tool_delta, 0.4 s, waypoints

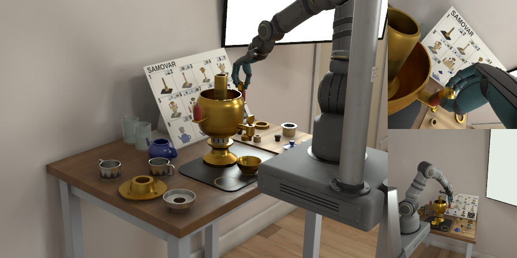R 151 495 1741, 0 100 0, -62 0 78, 18, tips 13 24 104, 20 55 105, 5 54 105. Base. Camera 730, 0 35 94, 100 1 0

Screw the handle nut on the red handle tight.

R500500499500500500507t500497500i500504500m501505500 B500500500
